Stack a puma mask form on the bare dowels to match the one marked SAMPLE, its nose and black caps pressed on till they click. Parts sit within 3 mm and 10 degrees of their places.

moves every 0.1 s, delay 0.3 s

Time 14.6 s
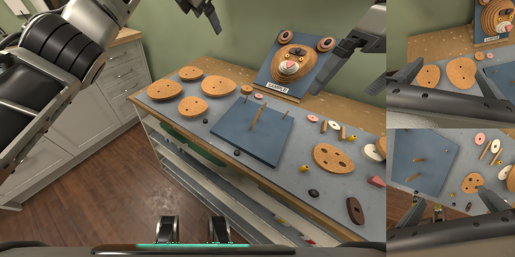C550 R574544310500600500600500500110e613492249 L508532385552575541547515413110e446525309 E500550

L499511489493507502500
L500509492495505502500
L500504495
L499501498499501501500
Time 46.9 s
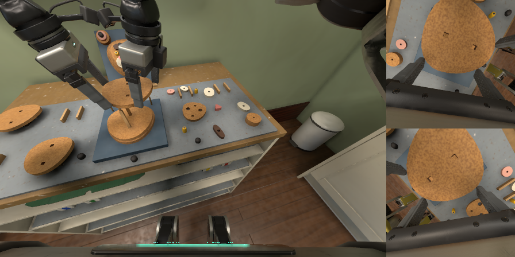C550 R463557327481598504516500599104e542501302 L436556324520597511544501410105e378536275 E500550

R494502498
hold
hold
R495499498500500502500 L505500499500504498500
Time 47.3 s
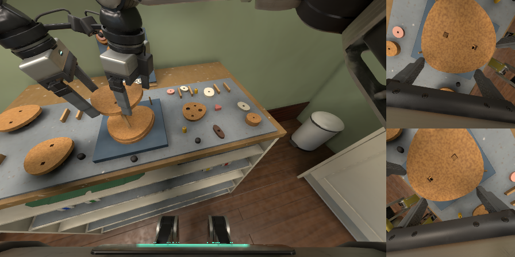C550 R458559324482598504516499599104e537502301 L431559321517598510545501410105e375536270 E500550

R495499497 L506500499
R496500496500500501500 L506501499500504497500
R496500496500501500500 L506503499500505496500
R495502496 L506504499
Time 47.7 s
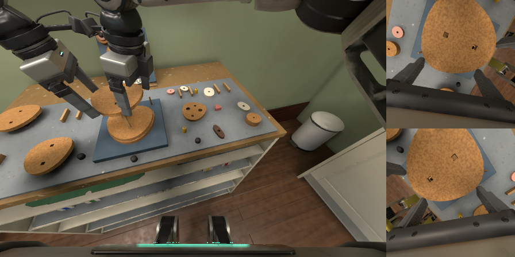C550 R458560324482598504517499599104e537502301 L431559321517598509544501410105e375536270 E500550

R495504497 L505505499
R495505498 L506505499500503498500
R495503499 L506504499
hold
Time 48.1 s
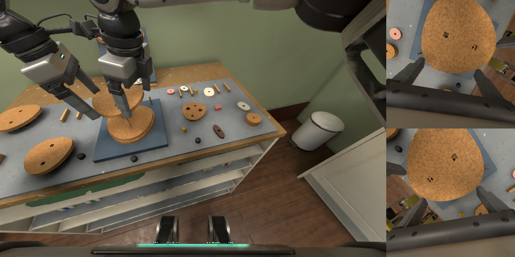C550 R458560323484599504519499598104e537502301 L432560320519598509542500409105e375537269 E500550

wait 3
R495500499
R495502498 L506502499
R495504498 L506505499
R495506499 L505507499
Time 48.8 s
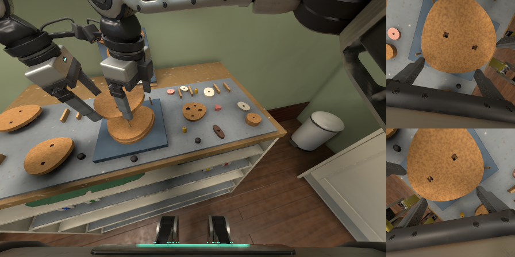C550 R458562323484599504519499598104e537502301 L432562320519598509542500409105e375537269 E500550

R494507499 L505508499
R495508499 L505508499
R495508499e499502501 L506509499
R495510499e498503501 L506510499
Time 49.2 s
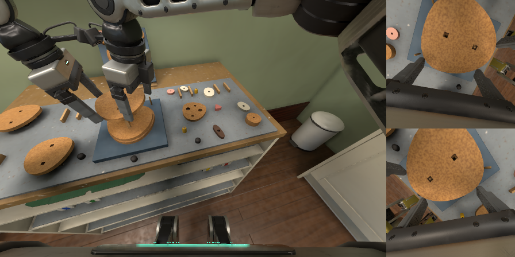C550 R458564323484599504519499598104e537504302 L432564320519598509542500409105e374538268 E500550

R495512499e500504501 L505513499
R495518498 L505519499
R495523498 L505524499
R495523499 L506524499
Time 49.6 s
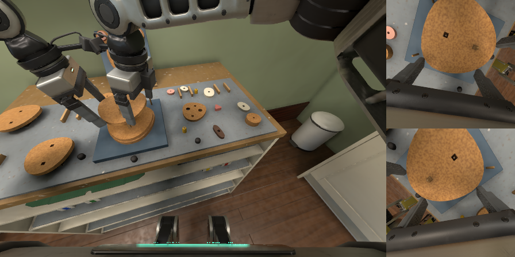C550 R458568323484599504519499598104e536505302 L432568320519598509542500409105e374539266 E500550

R495520499 L506520500e498501496
R495513499500499502500 L505514499e499501497
R495507499 L505507499e500502499
hold
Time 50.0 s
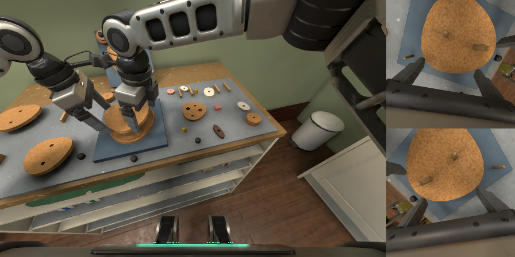C550 R459577323484599504519499598104e536509304 L432578320519598509541500409105e373541264 E500550

R495500499
hold
hold
R501500499500499502506 L500501499499502498505
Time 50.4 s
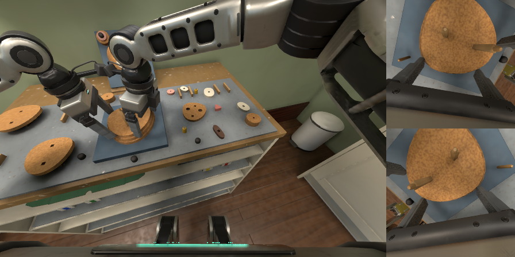C550 R458580323484599504519499598104e536510304 L431580320519598509541500409105e373541264 E500550

R506500500 L495500498
R507497501 L494497498
R503492501 L497492499
R500487500 L500488500
R500485500 L500485500
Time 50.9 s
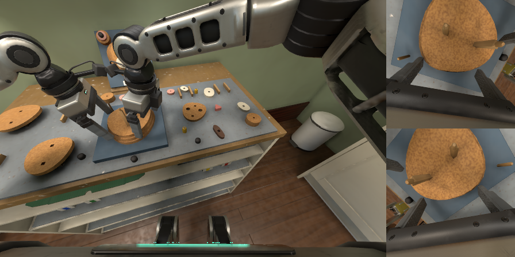C550 R460580323482598504519500598110e538510305 L430580320521598508540499408110e372541263 E500550

R500486500 L500486500
R500490500 L500490500
L500495500
R500499500
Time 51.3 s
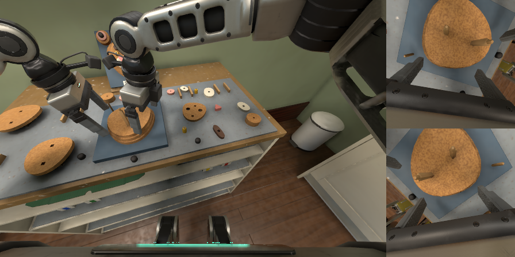C550 R460574323482598504518500598110e539508304 L430574320521597508540499408110e372540263 E500550

hold
hold
B496500500
B486500500
B471500500
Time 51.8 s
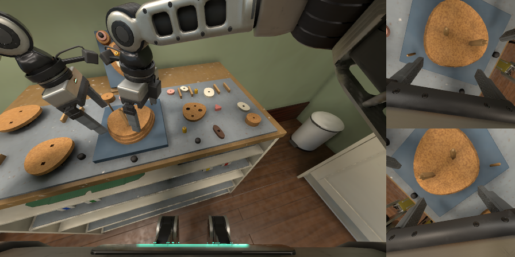C550 R460573323482598504518500598110e539507304 L430573320521597508540499408110e373540263 E500550

L500499498501500500500 B456500499
B446500499
R500499499 B443500499
B444500500
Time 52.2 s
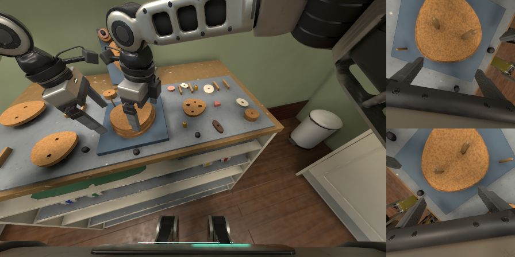C550 R460573323482598503518500598110e539507303 L430573320521597508540499408110e373540263 E500550

B449500500
B459500499
B473500499
B489500500
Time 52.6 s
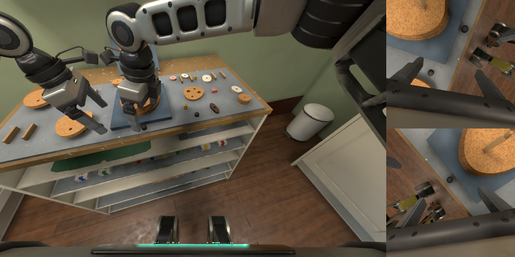C550 R460573323482598504518500598110e539507307 L430573320521597508540499408110e372540266 E500550

B499500505
B502500514
B501500526
B500500537
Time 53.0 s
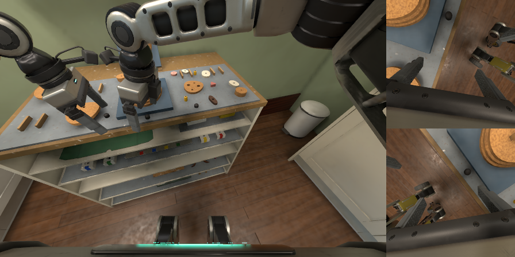C550 R460573323482598504518500598110e539507304 L430573320521597508540499408110e372540263 E500550

L499500500 B499500547
R499500500 L499500500 B499500556
R499500499500499500500e498497498 L499500499 B500500563
B500500569
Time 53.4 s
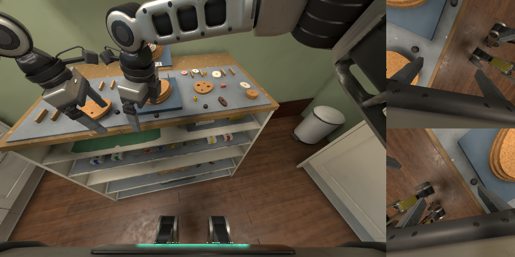C550 R460573323482598504518500598110e539507304 L430573320521597508540499408110e372540263 E500550

B500500574
B500500577
B500500579
B500500578
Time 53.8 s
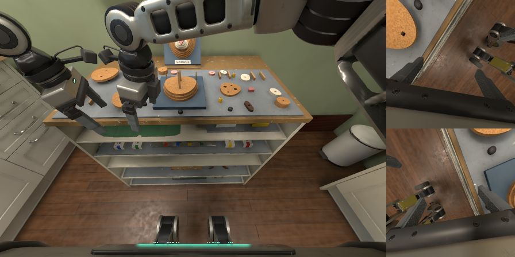C550 R460573323482598503517500598110e541506302 L430573320521597508540499408110e373539266 E500550

R499500500 B500500576
B500500572
R500500500 B500500567
B500500560
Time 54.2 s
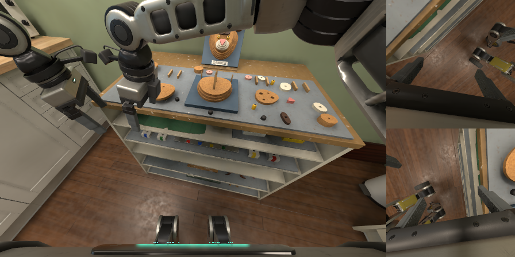C550 R460573323482598503518500598110e539506303 L430573320521597508540499408110e372539263 E500550

R501500500 B500500552
B500500543
B500500533
B500500522
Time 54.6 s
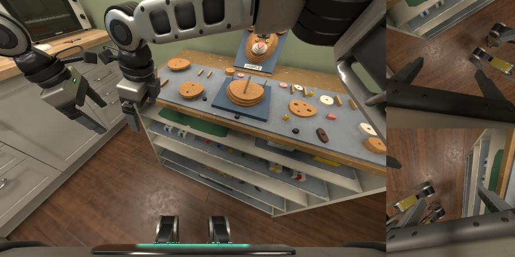C550 R460573323482598503518500598110e539506303 L430573320521597508540499408110e372539263 E500550

R501500501 L501500501 B500500510
R502500501500501500500 B505500502
B516500500
R500500501 B531500500
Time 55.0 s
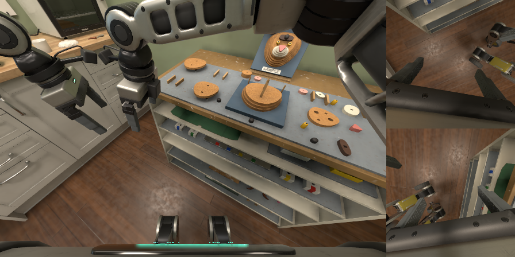C550 R460573323482598504518500598110e539506303 L430573320521597508540499408110e372539263 E500550

B545500500
B554500501
B558500501
B558500501
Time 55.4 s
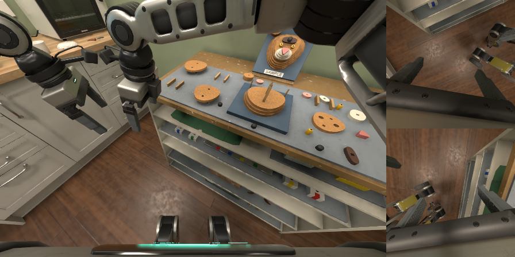C550 R460572323482598504518499598110e539506304 L430573320521597509540499408110e372540264 E500550

B554501501
B546501501
B534500500
B520499500
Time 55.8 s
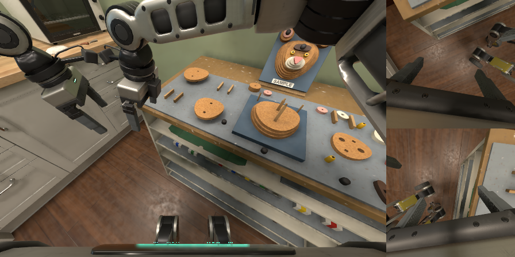C550 R460572323482598504518500598110e539506300 L430573320521597508540499408110e372539260 E500550

hold
hold
hold
hold
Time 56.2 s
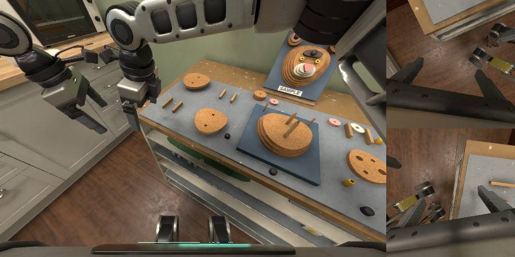C550 R460573323482598503518500598110e539506303 L430573320521597508540499408110e372539263 E500550

hold
hold
R505500506500501501500 L506500506501500499500
R511501514501501503500 L513501515501500497500
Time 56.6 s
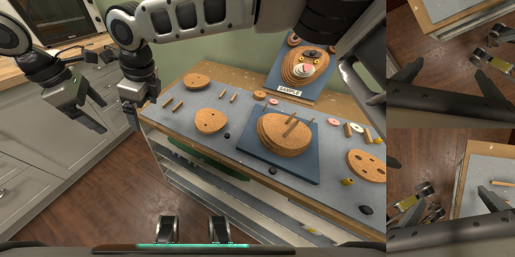C550 R460572323482598504518500598110e539506303 L430573320521597508540499408110e372539263 E500550

R521503527501502506500 L524502529502501495500
R528503537501503508489 L534503540503501493492
R534503545502504510500e539512505 L540503546504501492500
R536503547503505511500e538512503 L541503548504500491500
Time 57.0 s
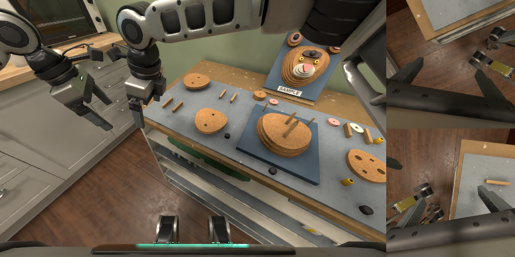C550 R463573327479598505519499598110e542507304 L434573324524597509539499408110e374540266 E500550

R536503547503504510500 L542502549504500491500
R536504548503504510500 L542503550505501491500
R537504548503505510500 L542503550505501491500
R537503548503505510500 L542502549504500491500
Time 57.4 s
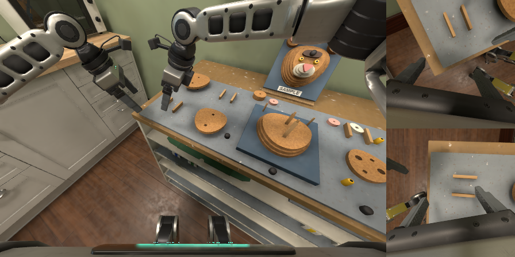C550 R478574346465593510526500597099e558512306 L450574344536592514538499408102e385545282 E500550

R536502548503504510500e514519499 L542502549504500491500
R536503548504504510500 L541502550505501491500
R534503545504504510500 L539503547505501492500
R531504541503504509500 L537503543504500492500
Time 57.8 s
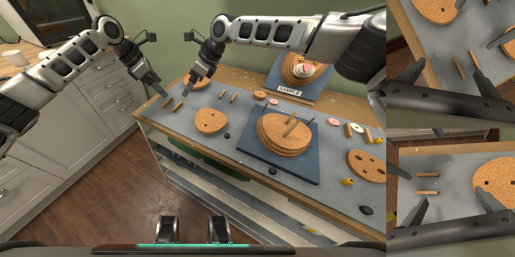C550 R496576370451586516532500595099e570524307 L471576368549585518537499407102e407548299 E500550

R523505530503503506500 L528504533503500494500
R514507519502502503500 L517506522503500496500
R507506510 L508507512
R501505504501501501500 L502505505501499499500
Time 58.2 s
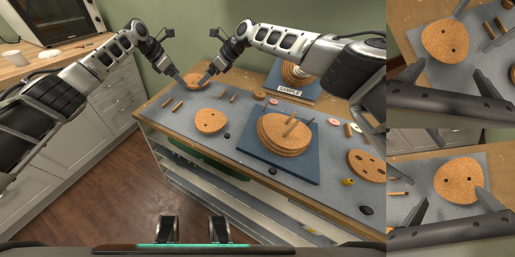C550 R509577387441578523537501593099e569532308 L486577386559578521535499406102e429545307 E500550

L500502501
hold
R500500500
hold
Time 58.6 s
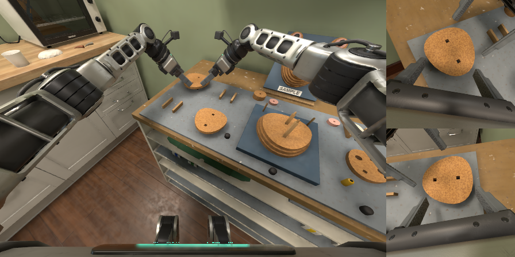C550 R511579390440576525538500592099e567534308 L489579389560577523535500406102e434545308 E500550

hold
R500502499 L500502500
R500503499 L500504500
R500507499 L500507500500501500500
R500510499500501499500 L500510500
R500512499 L500512500
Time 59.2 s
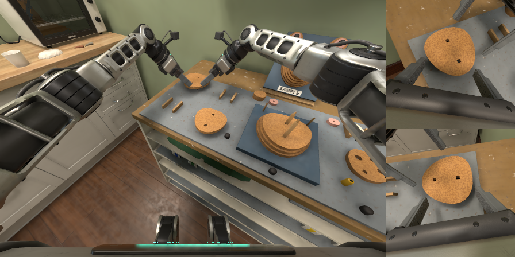C550 R511580390441576525539500592099e568535308 L488580389560577523536500407102e433545308 E500550

R499512500 L500512500
R497508501 L502508501
R495504501 L505504501
R495502500 L506501501
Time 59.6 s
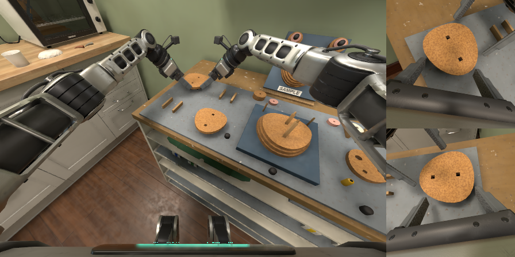C550 R511584389442577525539500592099e568537308 L488584389560577522535500406102e434547308 E500550

R494501500 L506500501
L506500501501501500497
R494500498499499501497 L506499500500501500508
R494496498499499501508 L505496499500501499490
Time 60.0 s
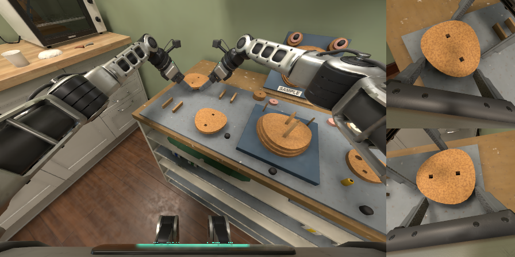C550 R510586390442577526540499592100e567538308 L490586389560577522535500406103e436547308 E500550

R494491497500498501514 L506491499500501499497
R496483493500497500497e507487498 L509483495501501499505
R505478488499498499489 L511477490
R517476481499500498500 L515477480500500501500e481499499
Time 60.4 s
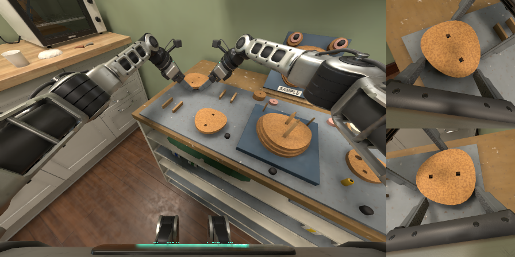C550 R510585390442577527542500591110e567537308 L490585389560577522535500406093e437546308 E500550

R524478471498500497500 L524478471499500501500e481499498
R530478465498499496500 L529479465499500501500
R531478463498499496500 L530480463499500501500
R532481462497500496500e539481475 L530482462499500501500
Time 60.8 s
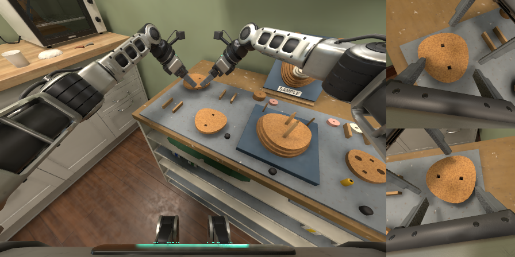C550 R513576383444579525540499592099e579529304 L496576383559577522534501406101e430546307 E500550

R532483461497500495500 L531482462499500501500
R532484461497499495500 L532484461499500502500
R533486460497499495500 L533487461
R534488460498500495500 L533488461499501501500
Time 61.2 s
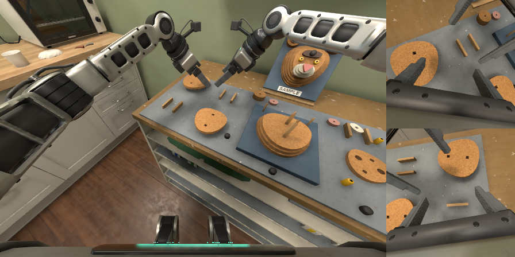C550 R527568368449583523540500592099e597521294 L509568367558579522535500406101e428545307 E500550

R534488460498500495500e527494467 L532489460499501501500
R534488460497500495500e525495465 L533489460499500502500
R534489460497500495500 L533490460499500502500
R534491460497499495500 L533491461e522488502
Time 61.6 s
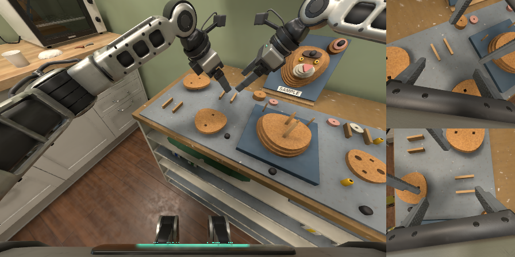C550 R541562350455587520540499592099e610518280 L523562350556580521535500406101e433543308 E500550

R534493460497499495500 L532494460499500502500
R534495460497500495500 L533496460
R534497459497500495500 L534498460499501502500
R533499461498500495500 L532500462
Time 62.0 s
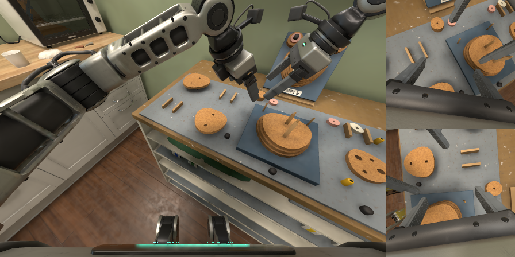C550 R555557333461591517539500592099e619520264 L538558333554582521535500406101e443538309 E500550

R530500464498500495500 L529500465500500501500
R523503473498500496500 L522503473500500501500
R515506483 L514506483
R507506492499500499500 L506507493
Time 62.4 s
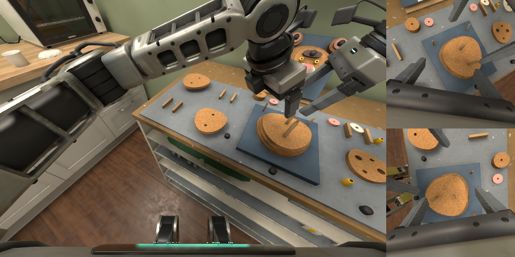C550 R568556318467593515540499592099e624524252 L550557318552583519535500406101e454536308 E500550

R503505497 L501505497
R501503500 L500503500
hold
L500500500
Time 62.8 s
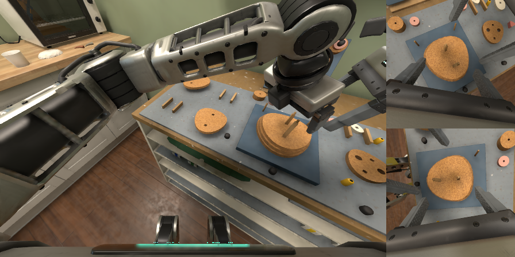C550 R575558310470594513540500592099e626529243 L557559310551584519535501406101e461536307 E500550

hold
hold
hold
R501500500500500500511 L498500500500500500509
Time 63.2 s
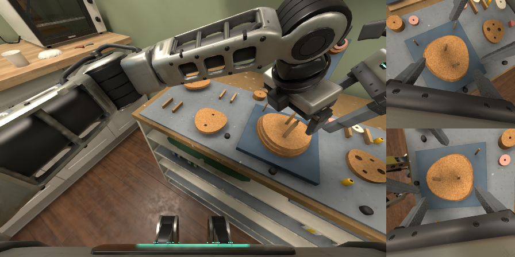C550 R575559310470595513540500592099e626529243 L557560309551584519535500406101e461536307 E500550

R503500500 L496500500
R507499500 L493499500
R509498500 L491498500
R509494500 L492494500
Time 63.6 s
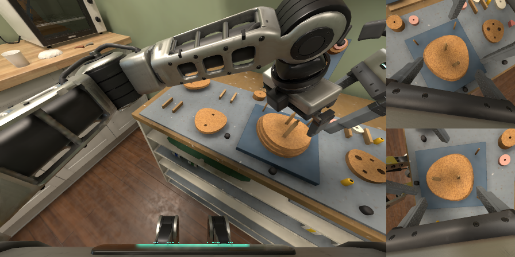C550 R575559310470595513540500592110e626529243 L556560309551584519535501406110e460536307 E500550

R507490500 L494490500
R504489500 L496489500
R501490501 L498491499
L500495500
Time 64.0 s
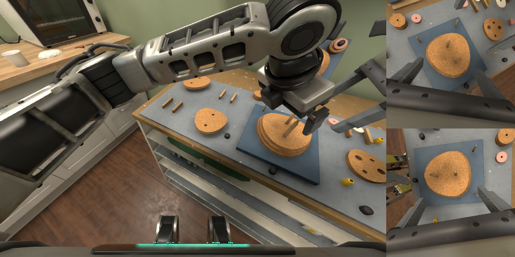C550 R579556310470595513540500592110e626529242 L553557309551584519535501406110e457535308 E500550

hold
hold
hold
R494502506 L495502506
